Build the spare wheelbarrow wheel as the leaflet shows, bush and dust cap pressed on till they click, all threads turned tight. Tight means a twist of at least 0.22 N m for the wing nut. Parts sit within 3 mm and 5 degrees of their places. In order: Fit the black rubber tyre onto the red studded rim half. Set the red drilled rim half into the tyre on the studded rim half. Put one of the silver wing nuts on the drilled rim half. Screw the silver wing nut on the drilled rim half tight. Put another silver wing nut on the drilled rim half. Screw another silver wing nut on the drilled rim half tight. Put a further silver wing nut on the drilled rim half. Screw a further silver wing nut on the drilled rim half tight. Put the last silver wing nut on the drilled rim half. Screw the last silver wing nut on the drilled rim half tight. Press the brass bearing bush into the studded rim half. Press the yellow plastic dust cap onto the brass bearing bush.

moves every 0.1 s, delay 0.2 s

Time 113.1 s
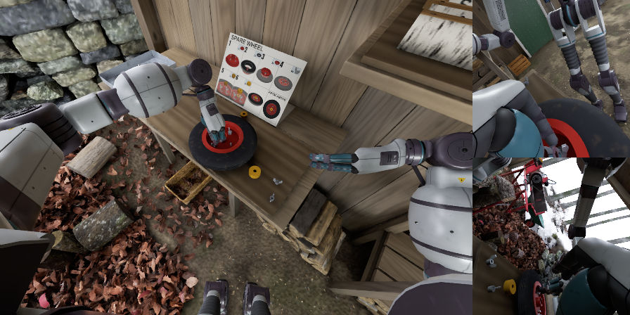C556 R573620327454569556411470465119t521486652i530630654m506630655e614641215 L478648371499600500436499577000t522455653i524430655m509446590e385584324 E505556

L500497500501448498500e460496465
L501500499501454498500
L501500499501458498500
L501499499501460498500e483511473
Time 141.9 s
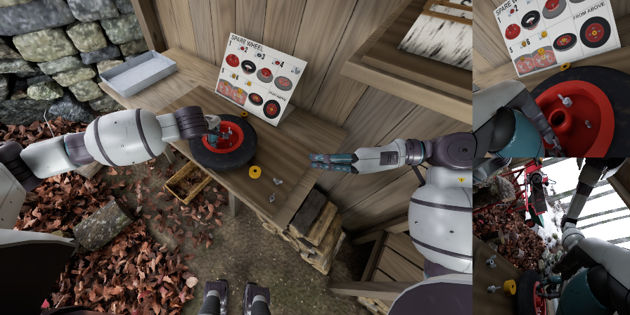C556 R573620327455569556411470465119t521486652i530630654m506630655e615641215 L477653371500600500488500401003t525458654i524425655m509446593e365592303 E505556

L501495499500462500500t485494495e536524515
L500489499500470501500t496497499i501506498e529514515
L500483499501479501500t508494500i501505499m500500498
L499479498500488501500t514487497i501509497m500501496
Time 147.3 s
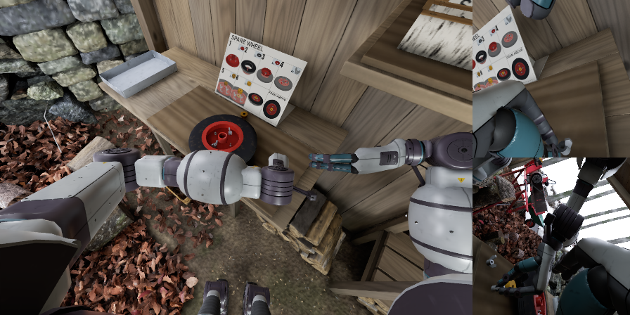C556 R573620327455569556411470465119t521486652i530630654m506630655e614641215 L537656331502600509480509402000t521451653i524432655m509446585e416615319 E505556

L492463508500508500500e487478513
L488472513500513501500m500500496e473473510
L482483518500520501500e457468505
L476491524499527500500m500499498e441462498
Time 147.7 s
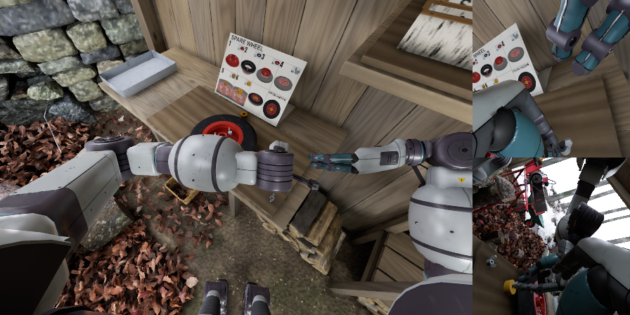C556 R573620327454569556411470465119t521486652i530630654m506630655e614641215 L535642334503600509472509405000t521451653i524432655m509446582e414609323 E505556

L471498529499534500500e432456492
L468500533499538500500e433449489
L469500533499539499500e444447490
L473501529499534498500e459453494
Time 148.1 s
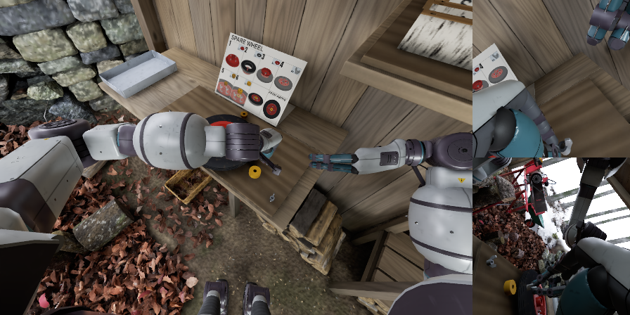C556 R573620327455569556411470465119t521486652i530630654m506630655e614641215 L524639345504600507430508429000t521451653i524432655m509445579e387588323 E505556

L477501525499529498500
L479501523499527499500
L480500523499526499500e492460506
L481501522499524500500e498467507
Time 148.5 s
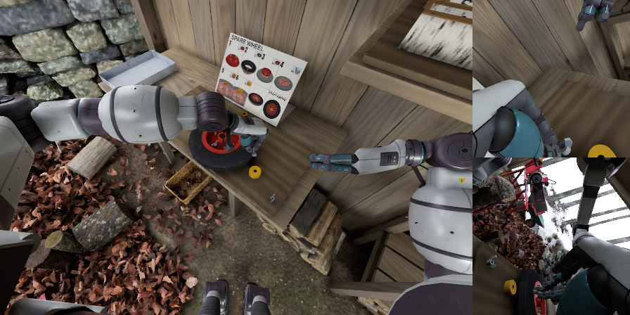C556 R573620327455569556411470465119t521486652i530630654m506630655e614641215 L514639355507600504406508466000t521451653i524432655m509445579e374571321 E505556

L481501522499522500500
L481502521499523500500e503504501
L479505523499525500500e507524499
L477507526499528501500e514536500
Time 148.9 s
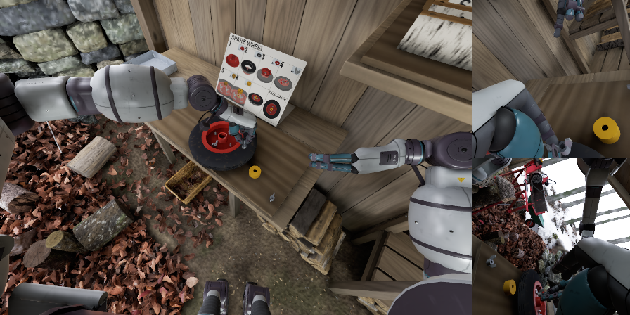C556 R573620327455569556411470465119t521486652i530630654m506630655e614641215 L507640364508600501401509494000t521451653i524432655m509445579e374562324 E505556

L478511524499527501500e518534502
L483516519500521500500
L489518512500513501500
L495516505
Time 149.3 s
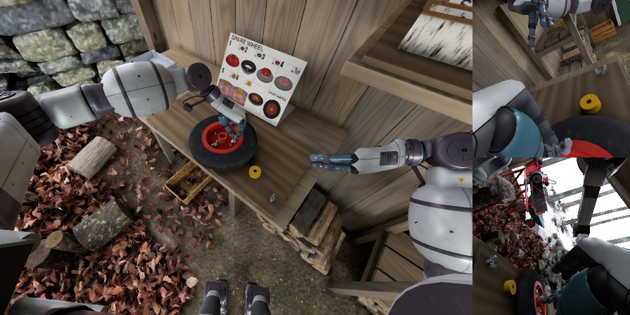C556 R573620327455569556411470465119t521486652i530630654m506630655e615641215 L498643373509600497405509531000t521451653i524432655m509445579e378574323 E505556

L499509502
L500504500
hold
hold
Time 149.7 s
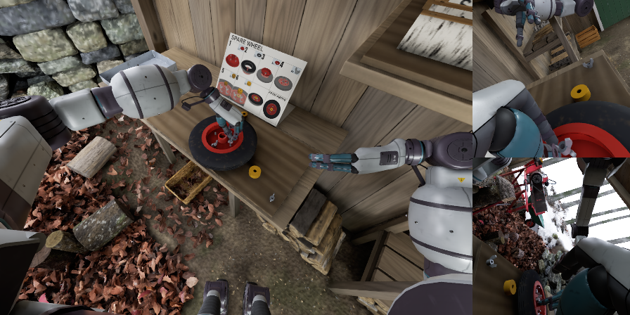C556 R573620327455569556411470465119t521486652i530630654m506630655e614641215 L496648375508600497408509538000t521451653i524432655m509445579e382578324 E505556

hold
L499500499
hold
L499502498
L499503499
L499505499
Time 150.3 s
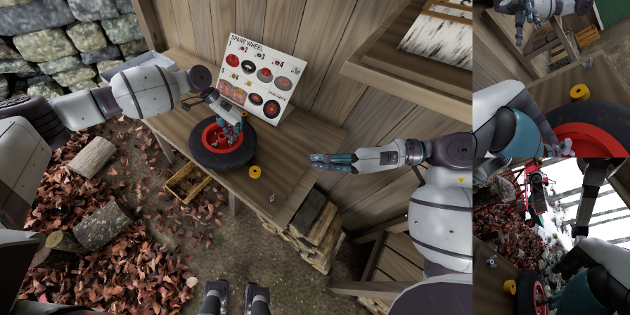C556 R573620327455569556411470465119t521486652i530630654m506630655e614641215 L496648375508600497408508538000t521451653i524432655m509445579e381578324 E505556

L500506500
L500507500
L500507500
L500505500
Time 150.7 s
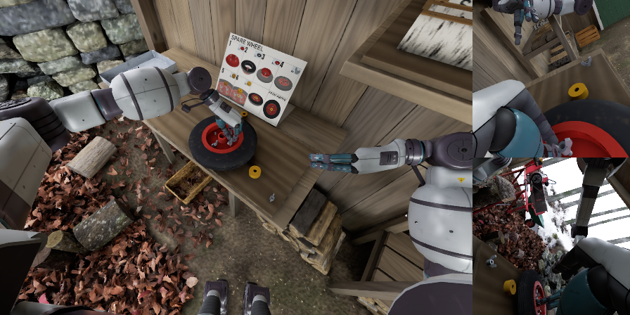C556 R573620327455569556411470465119t521486652i530630654m506630655e614641215 L496650374508600497408508538000t521451653i524432655m509445579e382579324 E505556

L500504500
hold
hold
hold
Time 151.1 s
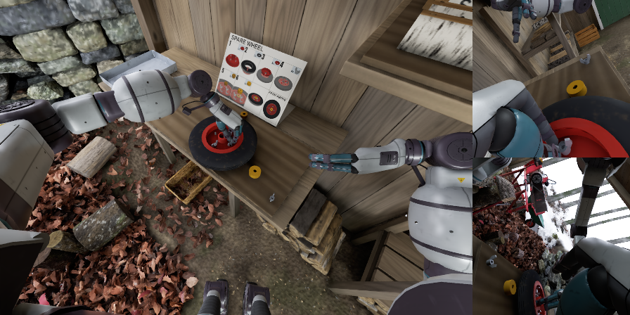C556 R573620327455569556411470465119t521486652i530630654m506630655e614641215 L496653374508600497408509538000t521451653i525432655m509445579e382580324 E505556

L499500499501501501500t501496499i501504499
L498499497501501502500t501500500i500501500
L497498495501500504500t500501500i500499500
L497496494502500504500
L498496493502500504500t500501500i500500499
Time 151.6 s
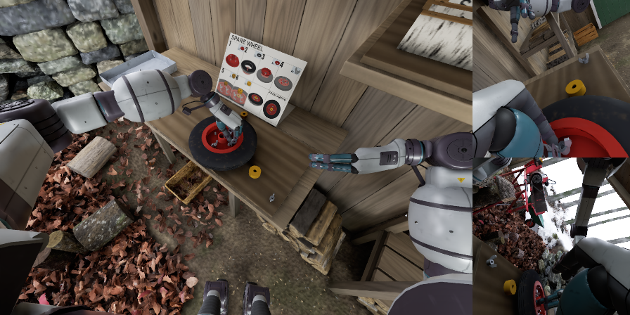C556 R573620327455569556411470465119t521486652i530630654m506630655e614641215 L495652374507600497408507539000t521452653i524431656m509445579e382580324 E505556

L498498494501501504500t501502500i500499500
L500501496501511502500t501503500i500497500m500500502e508495508
L501502500500522501500i500498500m500503505
L501502501500533501500t500501500m500501508
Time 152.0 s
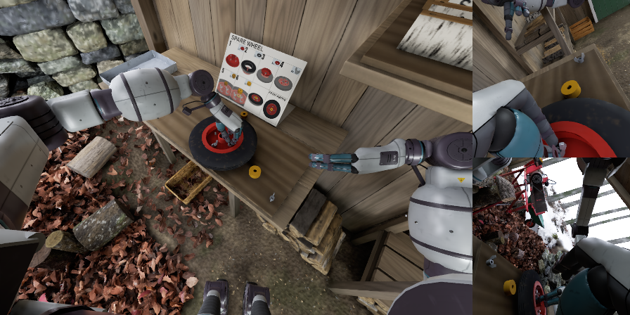C556 R573620327455569556411470465119t521486652i530630654m506630655e614641215 L494651371500600500409500540000t521454653i524430655m509445579e382577325 E505556

L501502501500541501500
L501500500500545501500m500500504e541496523
L501500499499544501500m500499505
L501499500499538501500
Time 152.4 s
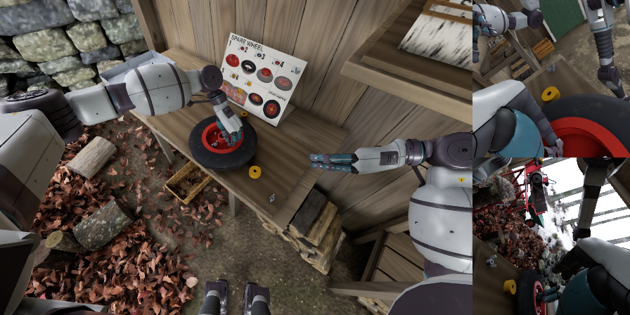C556 R573620327455569556411470465119t521486652i530630654m506630655e614641215 L494652371501600501433500574000t521455653i524428655m509447587e391577330 E505556

L501500500500527502500e526494513
L500495500500503502500i500501499
L500489500500478501500i500502499
L499487500500458500500t498498499e461499483
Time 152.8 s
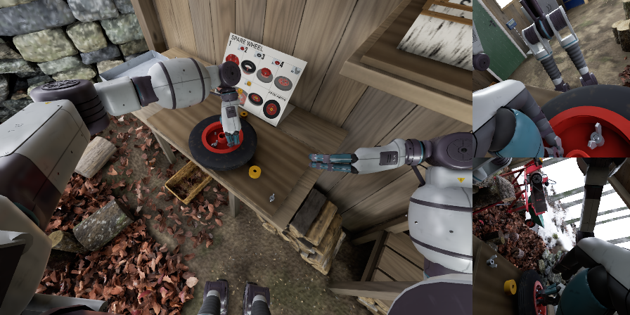C556 R573620327455570556411470465119t521486652i530630654m506630655e614641215 L494652371501600500479500598000t522456654i524427655m509446591e404575337 E505556

L498488500500447499500e450498476
L498492500500443498500m500500501e447498471
L499495500500445498500t501500500e450498470
L500498500500451498500i500499500e458496473
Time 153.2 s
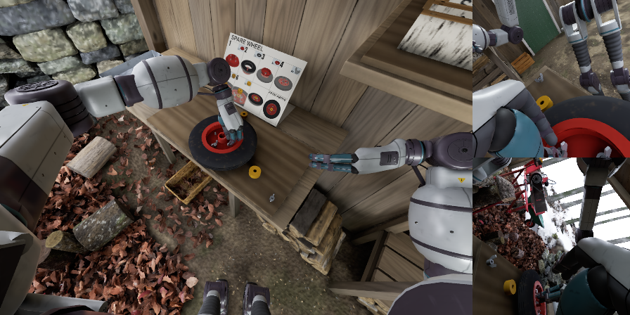C556 R573620327454569556411470465119t521486652i530630654m506630655e614641215 L494648371498600500435499576000t521455653i524429655m509446591e392574332 E505556

L500500500501457498500
L500499500501460498500
L500500500501462498500m500500501
L500500499501463498500e483516479
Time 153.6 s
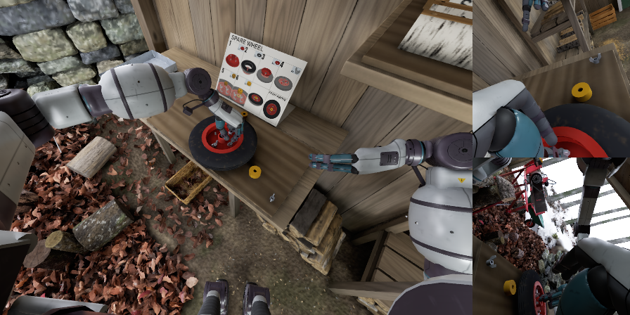C556 R573620327454569556411470465119t521486652i530630654m506630655e614641215 L494646371498600500401498515000t522455653i524428654m509446592e375572322 E505556

L500500499501464498500e489537474
L500501499501463499500e495544474
L499500501501462500500
L500499501501462500500
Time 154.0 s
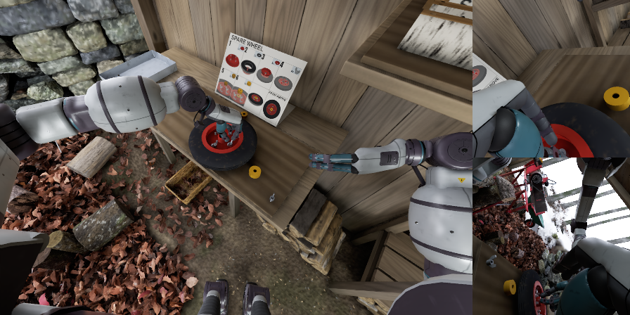C556 R573620327454569556411470465119t521486652i530630654m506630655e614641215 L494646371500600499407499463000t522455653i524428654m509446593e368578314 E505556

L500500500501460500500
L501500499501455500500
L500500500502449500500
L501500500502445501500e543538510
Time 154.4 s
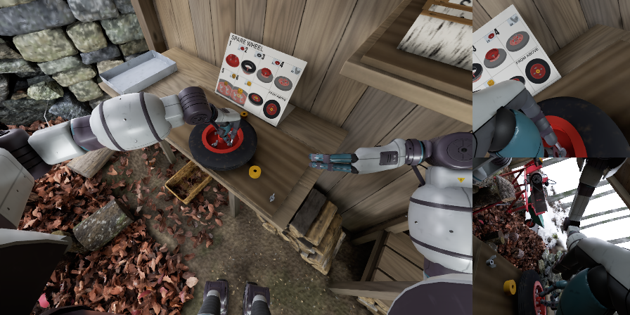C556 R573620327455569556411470465119t521486652i530630654m506630655e614641215 L494647371500600498440499420000t522455653i524428655m509446593e370590309 E505556

L501501500501443501500e552534516
L501503500501450501500e550525518
L501507500500460502500
L500512499500477502500
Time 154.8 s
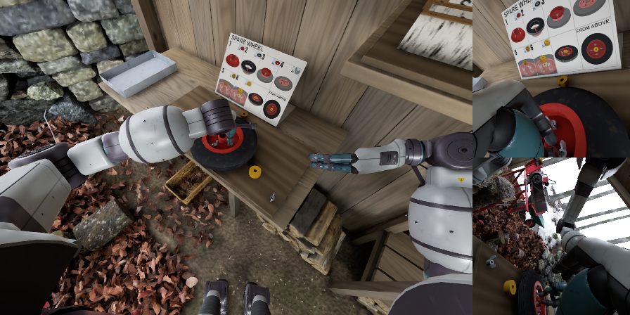C556 R573620327455569556411470465119t521486652i530630654m506630655e615641215 L493647371502600499511499401000t522455653i524428655m509446593e385604311 E505556

L500514499500493502500
L499511500501513502500e487492498
L500505500500529501500e471486492
L499501501500544500500t500499500
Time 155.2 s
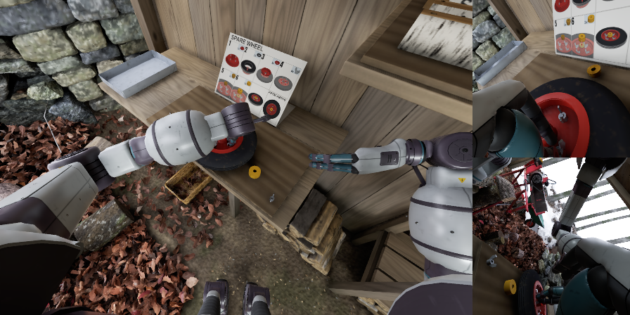C556 R573620327455569556411470465119t521486652i530630654m506630655e614641215 L493650371501600500546499411000t522455653i524428655m509446593e396611313 E505556

L499501500500553500500t500493498i501505498m500500498
L499500500500556500500t500487496i502512496m500501496
L499500500500554499500t500484495i502515495e460461493
L500499501499549498500t500486495i502515495m500500496
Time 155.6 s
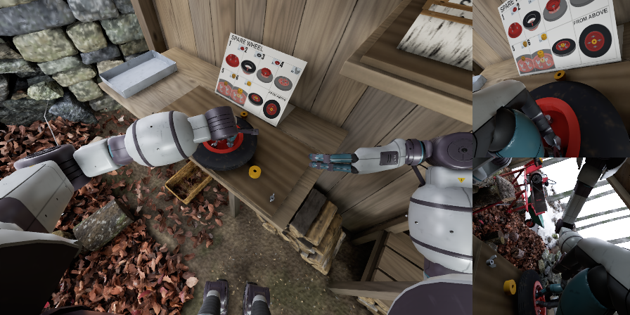C556 R573620327455569556411470465119t521486652i530630654m506630655e614641215 L494652371498600500482500402000t523454653i524428654m509446592e377599309 E505556

L500499501499542498500i502512496m500500496
L500500501499539498500t500491497i502510497m500500496
L500500500499537499500t500495498i501506498m500500496
L500500500499536499500t500497499i501504499m500500496
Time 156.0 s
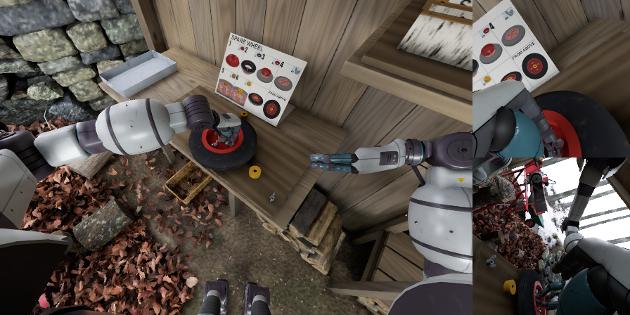C556 R573620327455569556411470465119t521486652i530630654m506630655e614641215 L494652371498600500430499428000t523447651i525433653m509446587e370589309 E505556

L500500500499535499500t499499500i500502499m500500496
L500500500499536499500t499501501i500501500
L500500500499537500500t499502501i500499500m500499499
L500500500499539500500t499503501m500499501
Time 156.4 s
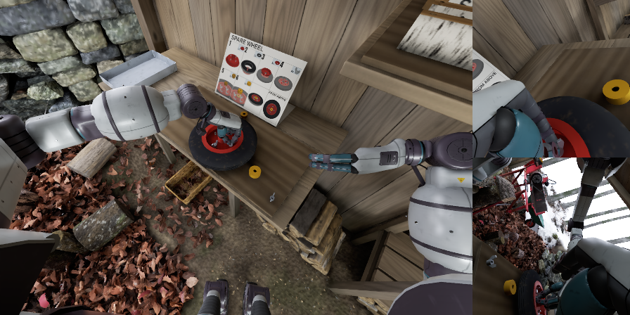C556 R573620327455569556411470465119t521486652i530630654m506630655e614641215 L494652372500600500404500472000t523447651i525433654m509446582e370581314 E505556

L501501500500541501500t499503500i500499500m500499503
L501501500500546501500t499503500m500500504e535501526
L501501500500551501500m500501504
L501500500499556502500t499500500i501503499
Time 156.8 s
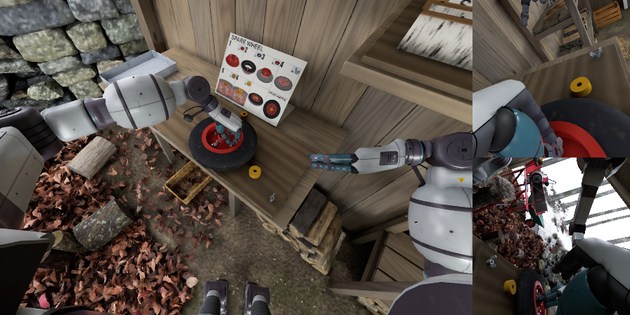C556 R573620327455569556411470465119t521486652i530630654m506630655e614641215 L494652371500600501404500527000t523449652i524430654m509445582e378582320 E505556

L501500500499557502500t499496499i501507498m499500500e553491532
L501500501500551502500t499491498i501510497m500499497e547483529
L500500501500541502500t499491497i501510497m500500496
L500500500500524502500t499494498i501507498m500500496
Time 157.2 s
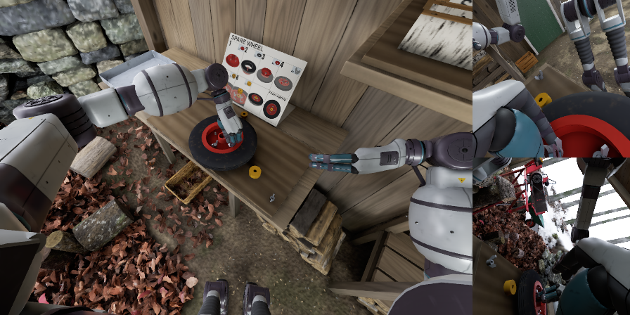C556 R573620327455570556411470465119t521486652i530630654m506630655e615641215 L494652371502600500449501586000t523451652i525430654m509446586e396580332 E505556

L499501500500509502500t499498499i500502499m500500497
Lt499500500i500501500m500499497
Lt498503501i499498501m500499500
L500500500500499501500i500498501m500500502
